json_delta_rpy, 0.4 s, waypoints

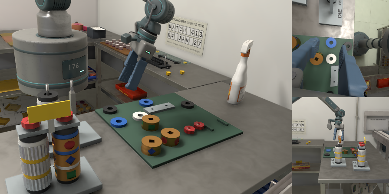R 576 -166 164, -30 -27 -91, -81 58 10, 58. Camera 1083 -844 477, -48 78 -41, 83 55 7

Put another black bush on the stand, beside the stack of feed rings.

{"arm": {"position": {"x": 54.0, "y": 137.4, "z": -41.4}, "rotation": {"roll": -11.9, "pitch": 7.7, "yaw": 15.5}}}
